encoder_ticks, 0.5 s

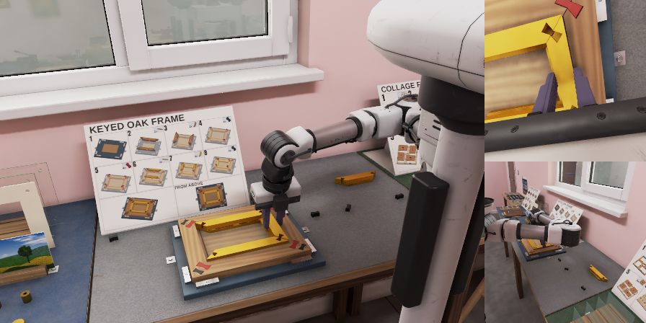R joints 33 88 -94 133 -106 90 100, 577 193 53, 21 0 -98, 1 -100 0, 25. Torso joints 620. Base. Camera -177 466 613, 87 -23 -44, -28 -96 -5
2426,3047,976,3565,840,3076,3185,25,620,0,0,2048

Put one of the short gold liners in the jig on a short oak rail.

2427,3045,970,3565,834,3073,3185,36,620,0,0,2048
